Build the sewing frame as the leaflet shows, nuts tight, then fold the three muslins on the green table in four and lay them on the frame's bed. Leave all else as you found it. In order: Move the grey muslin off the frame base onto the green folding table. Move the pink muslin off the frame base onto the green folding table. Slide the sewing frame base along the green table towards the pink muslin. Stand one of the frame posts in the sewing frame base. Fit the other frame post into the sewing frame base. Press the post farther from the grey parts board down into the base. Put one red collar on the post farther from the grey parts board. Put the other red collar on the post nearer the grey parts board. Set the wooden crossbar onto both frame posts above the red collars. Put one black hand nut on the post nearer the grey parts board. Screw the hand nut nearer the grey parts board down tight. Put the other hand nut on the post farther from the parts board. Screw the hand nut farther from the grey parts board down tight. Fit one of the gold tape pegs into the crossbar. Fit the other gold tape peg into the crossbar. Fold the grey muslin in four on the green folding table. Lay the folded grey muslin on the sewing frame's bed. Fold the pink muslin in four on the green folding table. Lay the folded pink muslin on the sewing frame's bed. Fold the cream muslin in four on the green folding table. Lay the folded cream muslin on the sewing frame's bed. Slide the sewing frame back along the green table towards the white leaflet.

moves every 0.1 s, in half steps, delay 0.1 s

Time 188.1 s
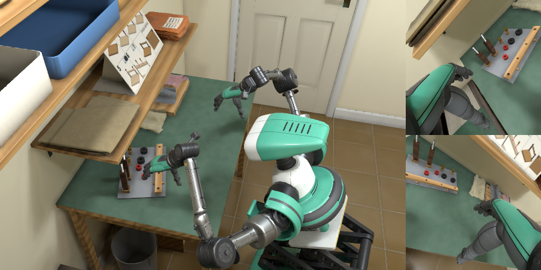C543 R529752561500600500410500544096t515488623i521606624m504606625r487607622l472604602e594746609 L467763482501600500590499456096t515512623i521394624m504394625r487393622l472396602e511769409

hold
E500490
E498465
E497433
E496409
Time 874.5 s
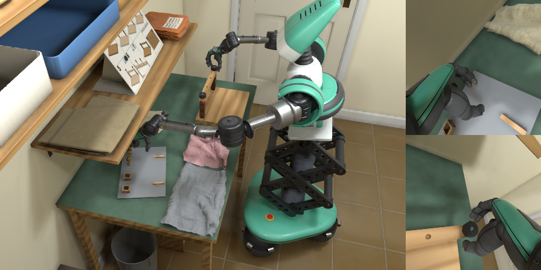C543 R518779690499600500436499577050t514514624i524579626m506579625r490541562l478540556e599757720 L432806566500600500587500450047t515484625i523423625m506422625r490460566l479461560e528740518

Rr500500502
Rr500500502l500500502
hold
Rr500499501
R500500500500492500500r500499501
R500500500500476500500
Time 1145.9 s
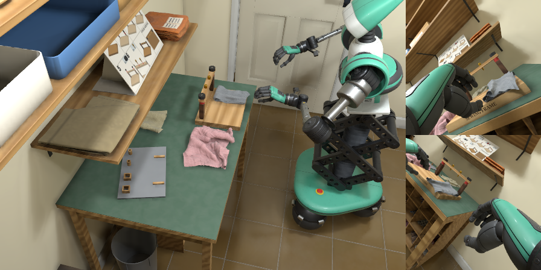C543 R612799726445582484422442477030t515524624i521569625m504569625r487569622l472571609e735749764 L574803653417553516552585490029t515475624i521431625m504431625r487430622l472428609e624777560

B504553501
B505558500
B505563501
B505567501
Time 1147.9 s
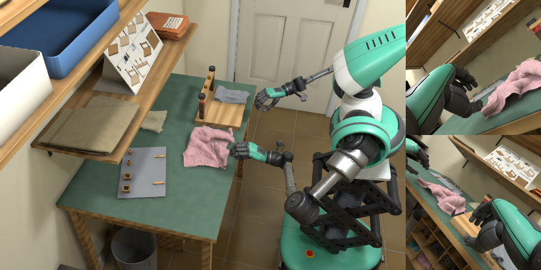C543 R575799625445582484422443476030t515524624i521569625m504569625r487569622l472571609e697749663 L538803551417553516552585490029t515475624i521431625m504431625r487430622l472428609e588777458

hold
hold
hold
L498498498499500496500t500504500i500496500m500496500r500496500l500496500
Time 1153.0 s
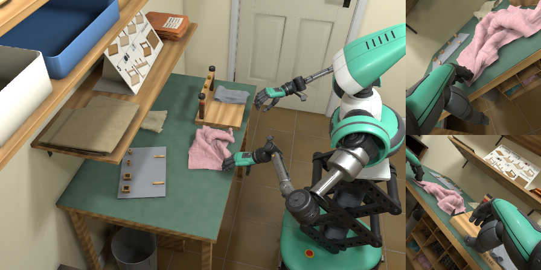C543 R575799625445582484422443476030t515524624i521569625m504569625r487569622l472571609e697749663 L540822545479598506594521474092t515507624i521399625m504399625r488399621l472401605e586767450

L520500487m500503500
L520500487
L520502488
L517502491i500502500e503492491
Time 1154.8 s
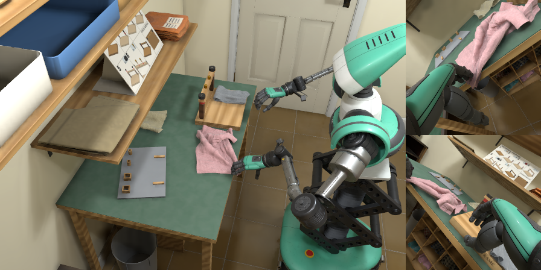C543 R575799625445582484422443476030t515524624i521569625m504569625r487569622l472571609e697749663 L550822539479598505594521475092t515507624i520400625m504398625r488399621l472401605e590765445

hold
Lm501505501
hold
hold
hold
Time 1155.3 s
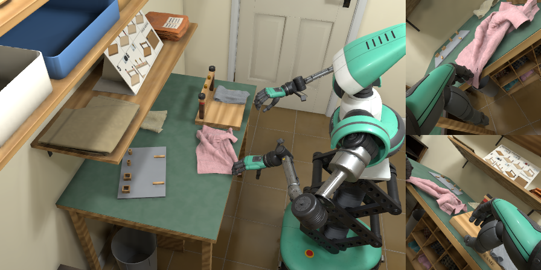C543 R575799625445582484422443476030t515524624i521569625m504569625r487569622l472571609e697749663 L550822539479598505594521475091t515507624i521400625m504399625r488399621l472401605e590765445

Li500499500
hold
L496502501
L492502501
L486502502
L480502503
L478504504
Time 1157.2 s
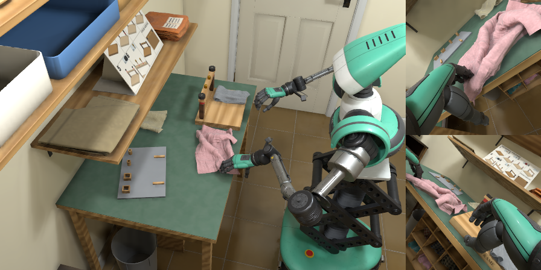C543 R575799625445582484422443476030t515524624i521569625m504569625r487569622l472571609e697749663 L538822542480598505594521474094t515507624i521400625m504396625r488399621l472401605e587765448

Lm500504500
hold
Lm500503500
hold
L500500498500500502500m500503500
L502496498504500510500
L506492497505500519500e507500491
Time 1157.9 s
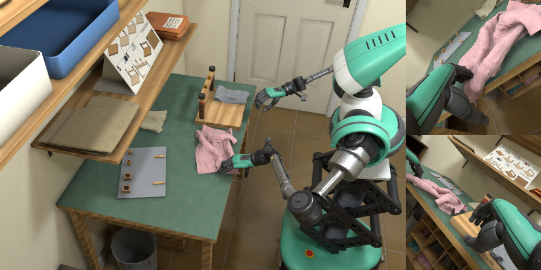C543 R575799625445582484422443476030t515524624i521569625m504569625r487569622l472571609e697749663 L538822541479598505594522474091t515506624i521400625m504400625r488399621l472401605e587765448

L508486499506500525500m500499500
L508486499506500523500
L504492499505500515500
L502498500
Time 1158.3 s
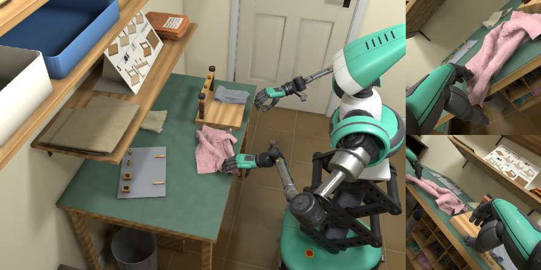C543 R575799625445582484422443476030t515524624i521569625m504569625r487569622l472571609e697749663 L538819541465593509590537476091t515506624i521400625m504400625r488399621l472401605e589766446

hold
hold
L502500498500500502500t500494500i500506500m500506500r500506500l500505502
L504500497501500506500t500489500i500512500m500512500r500512500l500510504
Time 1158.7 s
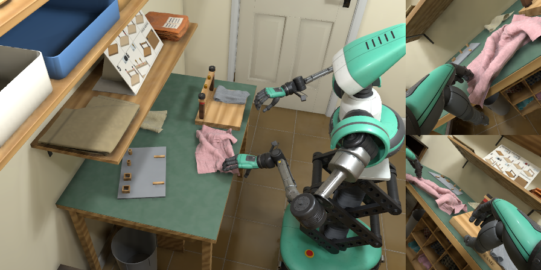C543 R575799625445582484422443476030t515524624i521569625m504569625r487569622l472571609e697749663 L538819541462592510589540476091t515506624i521400625m504400625r488399621l472401605e589766446

L508502497504498512500t500488500i500512500m500512500r500513500l500511504
L510504496505498517500t500489500i500511500m500512500r500513500l500509501
L511504494506498521500t500489500i500510500m500510500r500511500l500502500
L511504494506498523500t500495500i500503500m500501500r500505500l500502499
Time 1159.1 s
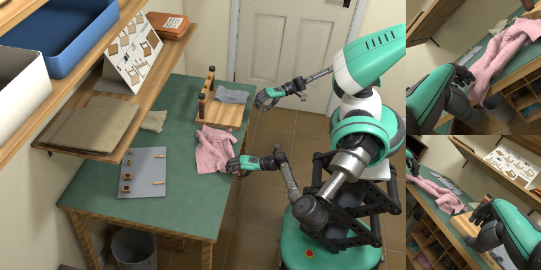C543 R575799625445582484422443476030t515524624i521569625m504569625r487569622l472571609e697749663 L539819540453587512585548478062t515492625i521415625m504415625r488415621l473416610e591768445

L509506494506496523500t500501500i500501500m500501500l500498499
L510506496506496523500t500498500i500502500m500503500r500501500l500503500
L508506497506496523500t500494500i500504500m500503500l500502500
L508506497506498525500t500499500i500502500l500502500
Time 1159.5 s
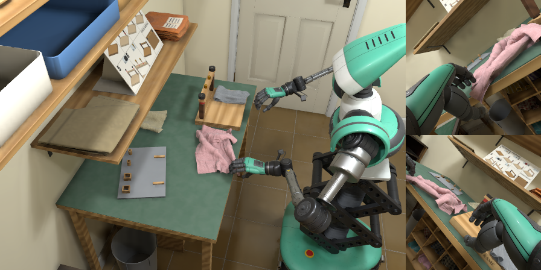C543 R575799625445582484422443476030t515524624i521569625m504569625r487569622l472571609e697749663 L541820539439578514576563483055t515489625i521419625m504419625r488419621l473417609e594772446

L506508497504498526500t500498500i500502500m500501500
L506508497504496524500i500501500e503518516
L504508497506496523500t500499500
L504506499506496525500
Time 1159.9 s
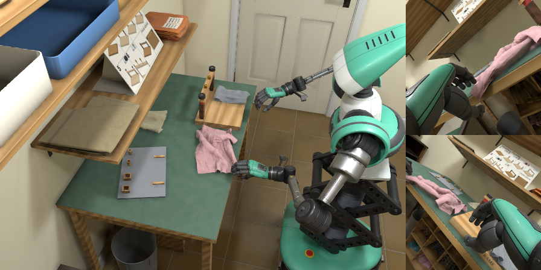C543 R575799625445582484422443476030t515524624i521569625m504569625r487569622l472571609e697749663 L541821539426565515564576487050t515486625i521421625m504420625r488420621l473418609e596776448

L506508497504496526500
L502506500504496524500
L494504501502498514500
L483500505501500506500
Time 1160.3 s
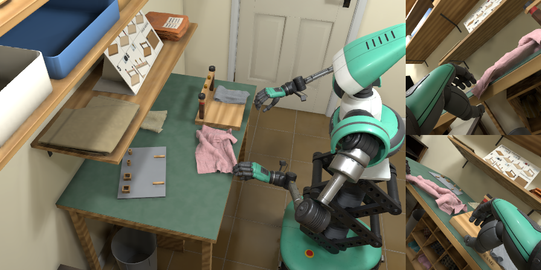C543 R575799625445582484422443476030t515524624i521569625m504569625r487569622l472571609e697749663 L542822539415551515550586491050t515486625i521421625m504420625r488420621l473418609e597780451

L475496506500500502500
L475494506
L484488503
L494482501
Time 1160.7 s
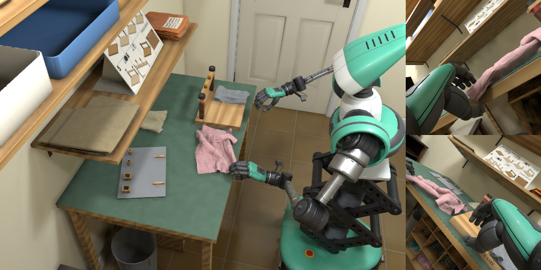C543 R575799625445582484422443476030t515524624i521569625m504569625r487569622l472571609e697749663 L537821540415550515549587491050t515486625i521421625m504420625r488420621l473418609e596781453

L498476500
L498472500
L498474500e493486493
L496478501
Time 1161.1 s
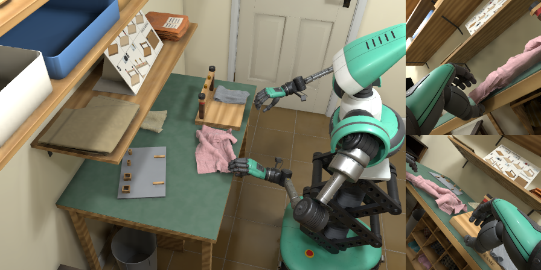C543 R575799625445582484422443476030t515524624i521569625m504569625r487569622l472571609e697749663 L536816540415550515549587491050t515486625i521421625m504420625r488420621l473418609e595779452

L496484501
L496490501
hold
hold
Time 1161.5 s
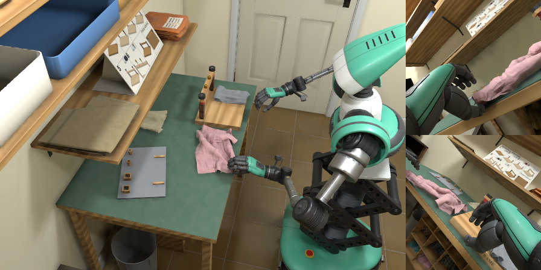C543 R575799625445582484422443476030t515524624i521569625m504569625r487569622l472571609e697749663 L536814540415550515549587491050t515486625i521421625m504420625r488420621l473418609e594778451

hold
L498496498
L494492499
L491492497
L491494497
L490496500
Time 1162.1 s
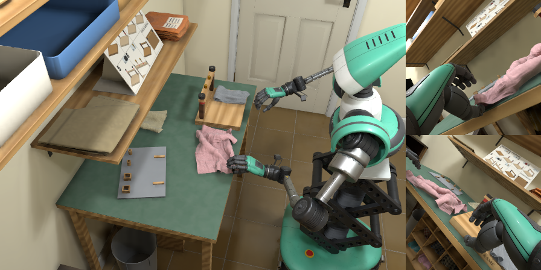C543 R575799625445582484422443476030t515524624i521569625m504569625r487569622l472571609e697749663 L535812540415550515549587491050t515486625i521421625m504420625r488420621l473418609e594777451

L490496502
L494498501
hold
hold
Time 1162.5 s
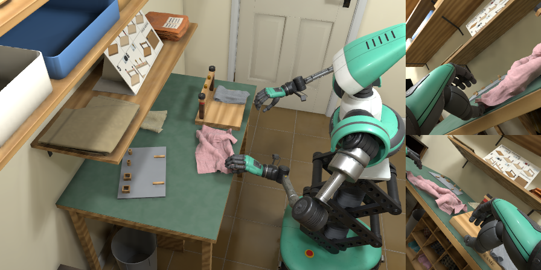C543 R575799625445582484422443476030t515524624i521569625m504569625r487569622l472571609e697749663 L533812540415550515549587491050t515486625i521421625m504420625r488420621l473418609e594777451

Lt500497500i500503500m500503500r500503500l500502500
Lt500495500i500505500m500505500r500505500l500504500
Li500505500m500505500l500504500
Lt500495500i500505500m500505500r500505500l500504500
Lt500496500i500506500m500505500r500505500l500504500
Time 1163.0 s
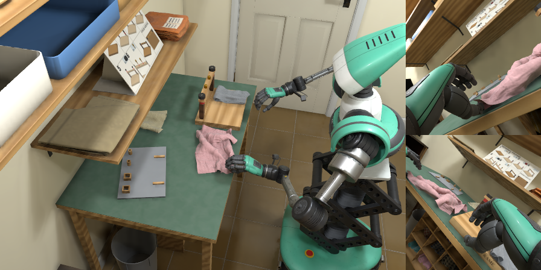C543 R575799625445582484422443476030t515524624i521569625m504569625r487569622l472571609e697749663 L533812540415550515549587491041t515481625i521426626m504425625r488424621l473422609e594777451

Lt500496500i500505500m500505500r500505500l500504500
Lt500495500i500506500m500505500r500505500l500504500
Lt500495500i500506500m500505500r500505500l500505500
Lt500495500i500506500m500505500r500505500l500505500
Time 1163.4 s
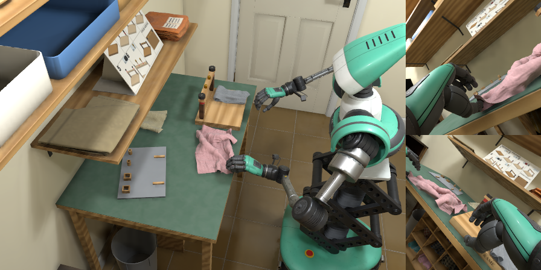C543 R575799625445582484422443476030t515524624i521569625m504569625r487569622l472571609e697749663 L533812540415550515549587491029t515476625i521433626m504431625r488430621l473427609e594777451

Lt500495500i500506500m500505500r500505500l500505500
Lt499495500i500506500m500505500r500505500l500505500
Lt499495500i500506500m500505500r500505500l500505500
Lt500494500i500506500m500505500r500505500l500505500
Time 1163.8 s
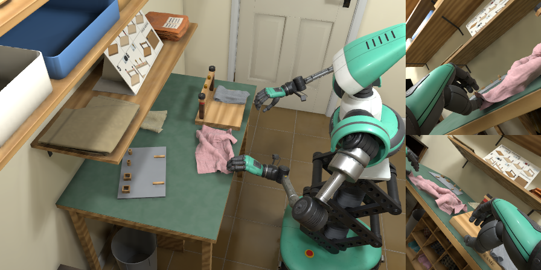C543 R575799625445582484422443476030t515524624i521569625m504569625r487569622l472571609e697749663 L533812540415550515549587491016t515470625i521440626m504437625r488437621l472433609e594777451

Lt500494500i500506500m500505500r500505500l500505500
Lt500494500i500506500m500505500r500505500l500505500
Lt500494499i500507499m500505500r500505500l500505500
Lt500494500i500507499m500505500r500505500l500505500
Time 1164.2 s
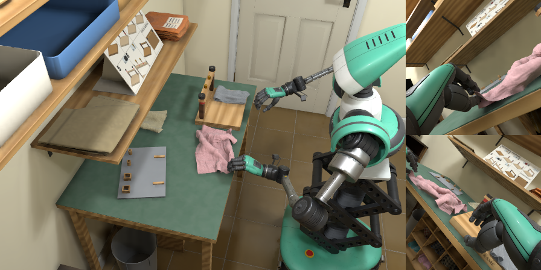C543 R575799625445582484422443476030t515524624i521569625m504569625r487569622l472571609e697749663 L533812540415550515549587491003t515464625i521447626m504444625r488443622l472439609e594777451

Lt500495500m500505500r500505500l500506500
Lt500494500m500505500r500505500l500506500
Lt500492499m500505500r500505500l500506500
Lt501493499m500501500r500505500l501506500
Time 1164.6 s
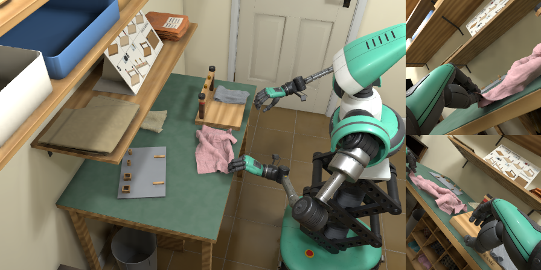C543 R575799625445582484422443476030t515524624i521569625m504569625r487569622l472571609e697749663 L533812540415550515549587491000t514461626i521451625m504450626r488449622l472446609e594777451

Lt501488496i499507498m500502499
Lt502481493i499511496m500503498
Lt503477490i498513494m500505497
hold
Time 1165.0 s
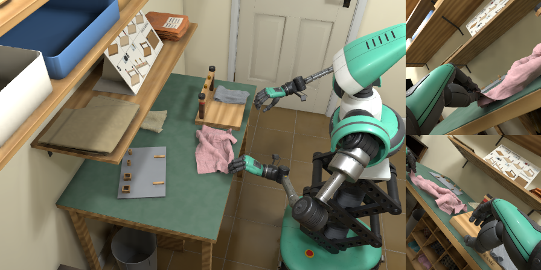C543 R575799625445582484422443476030t515524624i521569625m504569625r487569622l472571609e697749663 L533812540415550515549587491000t514458625i523450626m504451625r488453622l473451609e594777451

Lt503480492
hold
L500502500
L502504500
hold
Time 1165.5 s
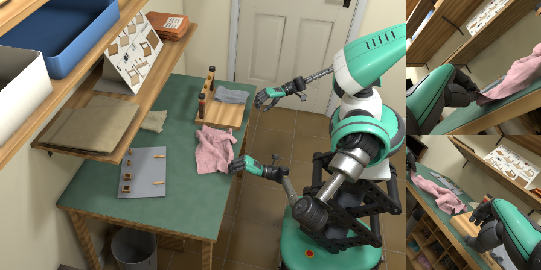C543 R575799625445582484422443476030t515524624i521569625m504569625r487569622l472571609e697749663 L533812540415550515549587491000t512456624i520449626m503451625r488453622l473451609e594777451

L504502499
L504504499
L504504499
L502504500
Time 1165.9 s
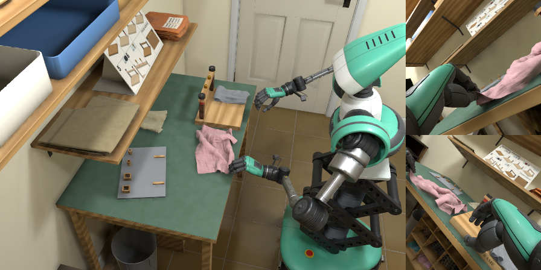C543 R575799625445582484422443476030t515524624i521569625m504569625r487569622l472571609e697749663 L533813540415550515549587491000t512456624i520449626m503451625r488453622l473451609e594777451

L502504500
L502504500
L504502499
L504502499
